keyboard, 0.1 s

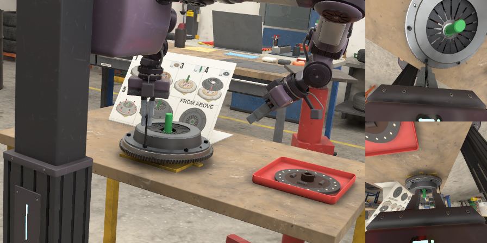R 218 309 1338, -59 71 39, -55 0 -84, 30. L -68 364 1412, 0 100 1, 100 0 -4, 5. Base. Camera 1296, 2 24 97, 100 -9 0

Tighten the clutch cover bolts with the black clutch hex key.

L> e4 x5
